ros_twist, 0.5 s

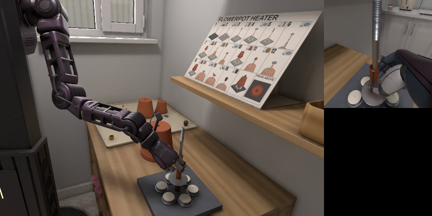R -237 -604 912, 27 -53 -80, -89 -45 0, 18, tips 12 23 104, 20 53 105, 5 54 105, -9 36 47, -18 35 43. Base. Camera -762 -467 1319, 92 -13 -37, -12 -99 5

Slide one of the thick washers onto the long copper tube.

twist: {linear: {x: -0.015, y: 0.038, z: 0.034}, angular: {x: 0.00, y: 0.00, z: 0.00}}
gripper: {position: 0.030}
thumb: {thumb_x: 0.000, thumb_y: -0.004, thumb_z: 0.000}
index: {index_x: 0.000, index_y: 0.006, index_z: 0.000}
middle: {middle_x: 0.000, middle_y: 0.006, middle_z: 0.000}
ring: {ring_x: 0.000, ring_y: -0.005, ring_z: 0.013}
little: {little_x: 0.000, little_y: -0.005, little_z: 0.011}
cmd_vel: {linear: {x: 0.000, y: 0.000}, angular: {z: 0.000}}
